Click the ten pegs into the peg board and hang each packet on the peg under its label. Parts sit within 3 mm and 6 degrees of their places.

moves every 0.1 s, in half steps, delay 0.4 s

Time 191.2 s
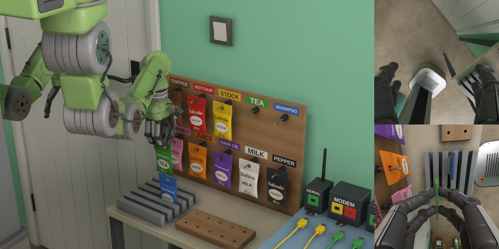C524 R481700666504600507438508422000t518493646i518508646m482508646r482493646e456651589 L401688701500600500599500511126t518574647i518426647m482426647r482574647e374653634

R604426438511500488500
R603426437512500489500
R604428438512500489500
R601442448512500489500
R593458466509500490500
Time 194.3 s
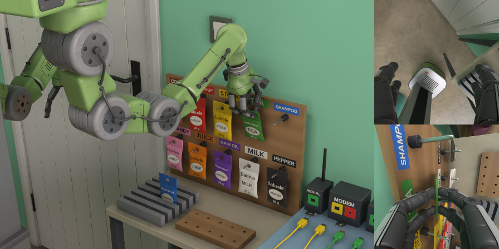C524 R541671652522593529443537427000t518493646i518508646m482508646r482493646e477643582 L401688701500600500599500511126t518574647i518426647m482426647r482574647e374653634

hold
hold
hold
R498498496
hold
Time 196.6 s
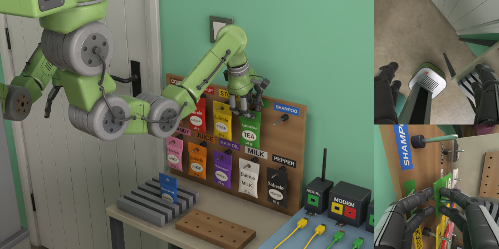C524 R541671652523593530443538427007t518489646i518512647m482512646r482489646e477643582 L402688701500600500599500511126t518574647i518426647m482426647r482574647e374653634

hold
R499496499t500499500i500501500m500501500r500499500
R496486496t500498500i500502500m500502500r500498500
R491474489
R474470469i500502500
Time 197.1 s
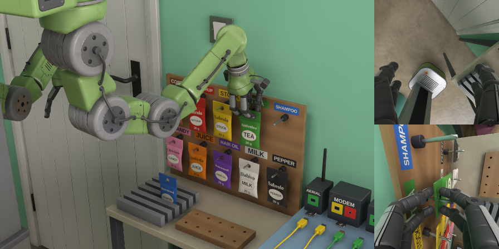C524 R541671652523593530443538427008t518488646i518512647m482512646r482488646e477643582 L402688701500600500599500511126t518574647i518426647m482426647r482574647e374653634

R457476453499500501500
R428510457493500505500
R407548478489502509500
R395578503484500512500
R396592517482500514500
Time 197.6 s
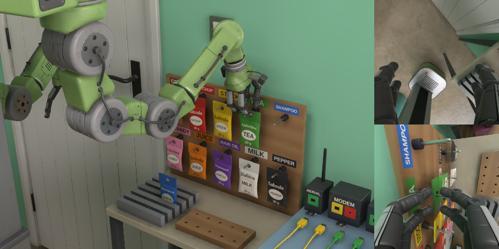C524 R538667648523593530443538427012t518486646i518514647m482514646r482486646e476643580 L402688701500600500599500511126t518574647i518426647m482426647r482574647e374653634

R398596524482500514500
R399596522485500514500
R399592522485500514500
R399592519485500514500
R402590519485500514500
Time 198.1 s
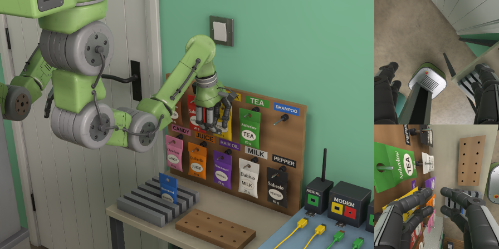C524 R512685647514597518440523423013t518486646i518514647m482514646r482486646e463651575 L401688701500600500599500511126t518574647i518426647m482426647r482574647e374653634

R406586518485500514500
R427566515488502511500
R448546510493502507500
R473524503
hold
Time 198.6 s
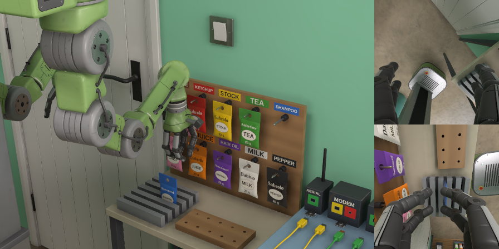C524 R486709652503600504438505422013t518486646i518514647m482514646r482486646e456656578 L401688701500600500599500511126t518574647i518426647m482426647r482574647e374653634

R500498497
R501498499500498500500
R501498499
hold
R500502497
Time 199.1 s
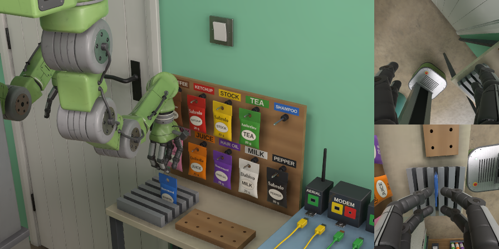C524 R479715653500600500437500422013t518486646i518515647m482514646r482486646e454657580 L401688701500600500599500511126t518574647i518426647m482426647r482574647e374653634

R500516497
R500534497
R501544499
R503542500
R501526499
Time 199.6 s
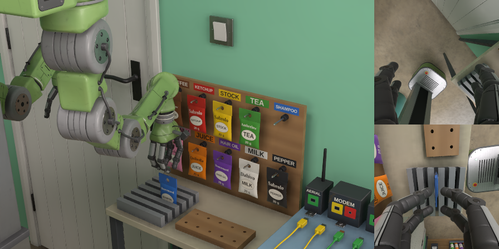C524 R480716653500600500438500422013t518486646i518515647m482514646r482486646e454657580 L401688701500600500599500511126t518574647i518426647m482426647r482574647e374653634

hold
hold
hold
Rt500502500i500497500m500498500r500502500
Rt500504500i500495500m500496500r500504500
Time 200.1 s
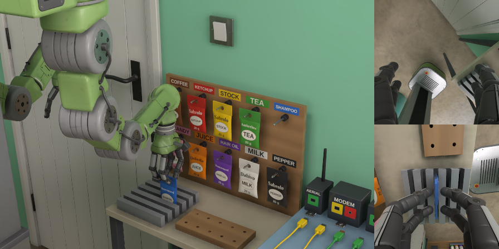C524 R480725654500600500438500422013t518486646i518515647m482514646r482486646e455659580 L402688701500600500599500511126t518574647i518426647m482426647r482574647e374653634

Ri500495500r500504500
Rt500504500i500494499m500496500r500505500
Rt500504500i500494499m500496500r500505500
Rt500504500i500495500m500496500r500505500
Rt500499500i500501500m500496500r500501500
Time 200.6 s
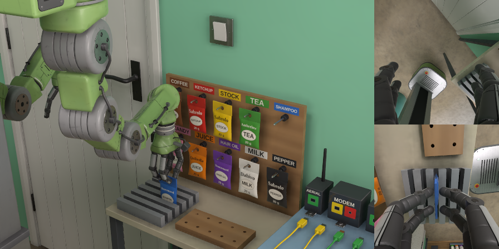C524 R480725654500600500438500422007t518488646i518512647m482512646r482488646e455659580 L401688701500600500599500511126t518574647i518426647m482426647r482574647e374653634

Rt500502499i500496498m500497499r500504498
Rt500506497i500491495m500492496r500509496
Rt500510496i500486494m500488494r500514494
Ri500487494r500513494
hold
R499494499
R499478499
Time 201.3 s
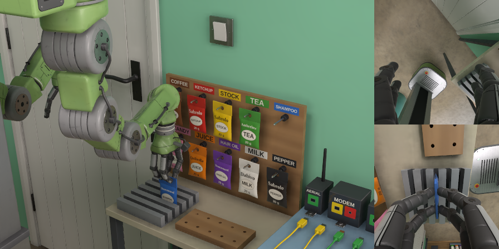C524 R480725654500600500438500422000t518492646i518507646m482508646r482492647e455659580 L401688701500600500599500511126t518574647i518426647m482426647r482574647e374653634

R500456497
R503430497
R514416491
R548416476506500497500
R586426459510500492500
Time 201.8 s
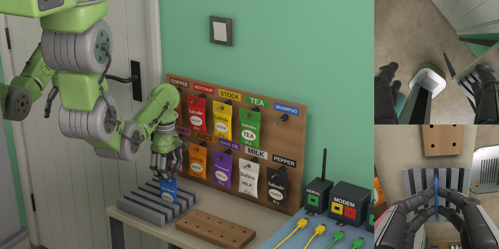C524 R480722654500600500438500421000t518492646i518507646m482508646r482493646e454658580 L401688701500600500599500511126t518574647i518426647m482426647r482574647e374653634

R608432449511500491500
R615434447512500489500
R613436446512500489500
R612438448512500489500
R612436448512500489500
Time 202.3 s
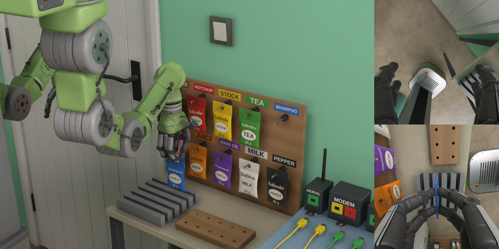C524 R492703648504600505438507422000t518492646i518507646m482508646r482493646e458655575 L401688701500600500599500511126t518574647i518426647m482426647r482574647e374653634

R612436448511500488500
R612436448511500488500
R611436449512500489500
R607440456512500489500
R602446468511500488500
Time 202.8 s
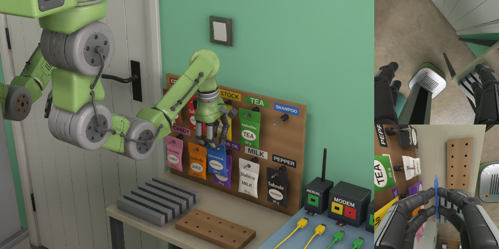C524 R521687636512598517439521423000t518492646i518507646m482508646r482493646e466651571 L402688701500600500599500511126t518574647i518426647m482426647r482574647e374653634

R579464493507500493500
R552482514
R524492519
hold
hold
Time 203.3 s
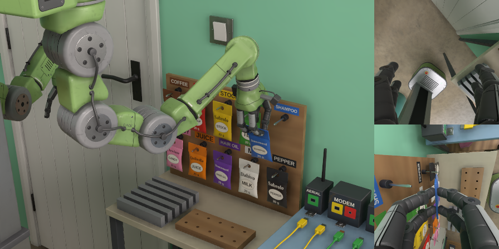C524 R549672626520594526442533426000t518492646i518507646m482508646r482493646e479645570 L402688701500600500599500511126t518574647i518426647m482426647r482574647e374653634

hold
R496498499501500499500
hold
R502500504500500500500
R509500511499500501500
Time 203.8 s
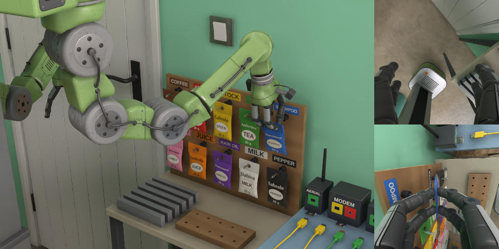C524 R554671629521594527442534426000t518492646i518507646m482508646r482493646e482643572 L402688701500600500599500511126t518574647i518426647m482426647r482574647e374653634

R515500519497500503500
R515496522496500502500
R514496521499500499500
R514498518503500497500
R512500516507500495500
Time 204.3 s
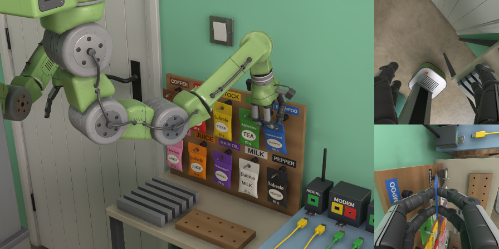C524 R554671630521594527442534426000t518492646i518507646m482508646r482493646e483643573 L402688701500600500599500511126t518574647i518426647m482426647r482574647e374653634

R511500515508500494500
R508500512508500494500
hold
R500498500
hold
